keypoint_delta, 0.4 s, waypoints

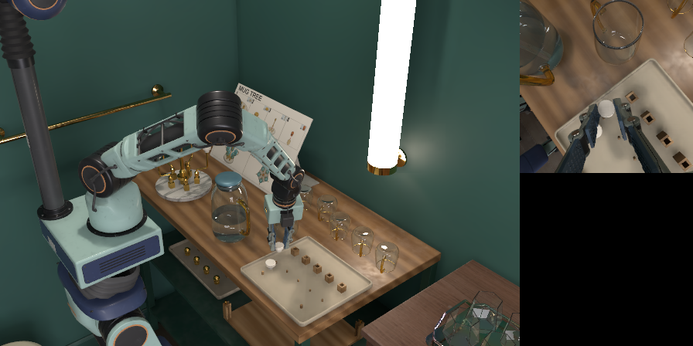R 39 1028 1357, -6 97 25, 97 0 23, 28. Base. Camera 1894, -1 51 86, 100 2 0

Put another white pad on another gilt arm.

R483361529507500502491500499
